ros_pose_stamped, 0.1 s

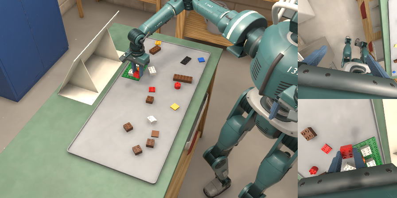R 340 -544 83, 0 0 -100, 38 -93 0, 30. L 296 192 404, 0 0 -100, 0 -100 0, 110. Base. Camera 908 391 1089, -38 -56 -74, -83 56 0
right_pose: {position: {x: 0.3398, y: -0.5442, z: 0.0830}, orientation: {x: 0.981, y: 0.192, z: 0.002, w: 0.001}}
right_gripper: {position: 0.0305}
left_pose: {position: {x: 0.2958, y: 0.1922, z: 0.4040}, orientation: {x: 1.000, y: 0.001, z: 0.000, w: 0.000}}
left_gripper: {position: 0.1100}
base: {forward: 0.0000, left: 0.0000, turn_left: 0.000}

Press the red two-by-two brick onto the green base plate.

right_pose: {position: {x: 0.3133, y: -0.5938, z: 0.0850}, orientation: {x: 0.974, y: 0.226, z: -0.001, w: 0.004}}
right_gripper: {position: 0.0005}
left_pose: {position: {x: 0.2958, y: 0.1923, z: 0.4040}, orientation: {x: 1.000, y: 0.001, z: 0.000, w: 0.000}}
base: {forward: -0.0001, left: 0.0001, turn_left: 0.000}
